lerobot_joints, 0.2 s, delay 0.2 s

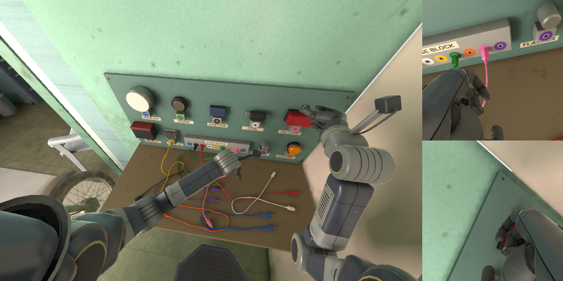R joints 22 25 -17 131 2 -80 105, 528 -228 473, 85 50 -13, 46 -85 -27, 24, tips 16 20 106, 16 74 107, 7 44 74, -10 40 66, -21 39 60. L joints 3 28 -53 88 5 -79 75, 468 -63 131, -11 -37 -92, -95 -25 21, 25, tips 16 -19 106, 17 -75 108, 6 -43 74, -10 -41 66, -22 -39 60. Torso joints 740. Base. Camera 110 11 757, 64 10 -76, 15 -99 0
{"right_j1.pos": 21.7, "right_j2.pos": 25.1, "right_j3.pos": -17.3, "right_j4.pos": 130.6, "right_j5.pos": 1.6, "right_j6.pos": -80.0, "right_j7.pos": 105.1, "right_grip.pos": 25, "right_thumb_x.pos": 16.4, "right_thumb_y.pos": 19.6, "right_thumb_z.pos": 106.3, "right_index_x.pos": 16.4, "right_index_y.pos": 74.1, "right_index_z.pos": 107.3, "right_middle_x.pos": 6.6, "right_middle_y.pos": 43.5, "right_middle_z.pos": 74.0, "right_ring_x.pos": -9.6, "right_ring_y.pos": 40.4, "right_ring_z.pos": 66.0, "right_little_x.pos": -21.5, "right_little_y.pos": 38.9, "right_little_z.pos": 59.6, "left_j1.pos": 2.9, "left_j2.pos": 28.2, "left_j3.pos": -53.3, "left_j4.pos": 87.7, "left_j5.pos": 5.5, "left_j6.pos": -79.4, "left_j7.pos": 75.2, "left_grip.pos": 26, "left_thumb_x.pos": 16.2, "left_thumb_y.pos": -19.4, "left_thumb_z.pos": 106.3, "left_index_x.pos": 16.5, "left_index_y.pos": -74.6, "left_index_z.pos": 107.5, "left_middle_x.pos": 6.1, "left_middle_y.pos": -43.4, "left_middle_z.pos": 73.8, "left_ring_x.pos": -9.8, "left_ring_y.pos": -40.6, "left_ring_z.pos": 65.7, "left_little_x.pos": -21.7, "left_little_y.pos": -38.9, "left_little_z.pos": 59.6, "t1.pos": 739.8, "forward.pos": 0.0, "left.pos": 0.0, "turn_left.pos": 0.0}

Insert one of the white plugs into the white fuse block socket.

{"right_j1.pos": 21.8, "right_j2.pos": 25.2, "right_j3.pos": -17.3, "right_j4.pos": 130.5, "right_j5.pos": 1.7, "right_j6.pos": -80.0, "right_j7.pos": 105.1, "right_grip.pos": 25, "right_thumb_x.pos": 16.5, "right_thumb_y.pos": 19.5, "right_thumb_z.pos": 106.2, "right_index_x.pos": 16.3, "right_index_y.pos": 74.1, "right_index_z.pos": 107.3, "right_middle_x.pos": 6.6, "right_middle_y.pos": 43.5, "right_middle_z.pos": 74.1, "right_ring_x.pos": -9.7, "right_ring_y.pos": 40.2, "right_ring_z.pos": 65.4, "right_little_x.pos": -21.3, "right_little_y.pos": 38.8, "right_little_z.pos": 59.6, "left_j1.pos": -10.2, "left_j2.pos": 30.9, "left_j3.pos": -56.4, "left_j4.pos": 76.9, "left_j5.pos": -0.5, "left_j6.pos": -66.6, "left_j7.pos": 85.8, "left_grip.pos": 26, "left_thumb_x.pos": 16.1, "left_thumb_y.pos": -19.2, "left_thumb_z.pos": 106.3, "left_index_x.pos": 16.4, "left_index_y.pos": -75.4, "left_index_z.pos": 107.8, "left_middle_x.pos": 6.1, "left_middle_y.pos": -43.4, "left_middle_z.pos": 73.9, "left_ring_x.pos": -9.8, "left_ring_y.pos": -40.5, "left_ring_z.pos": 65.2, "left_little_x.pos": -21.6, "left_little_y.pos": -39.0, "left_little_z.pos": 59.6, "t1.pos": 739.7, "forward.pos": 0.0, "left.pos": 0.0, "turn_left.pos": 0.0}
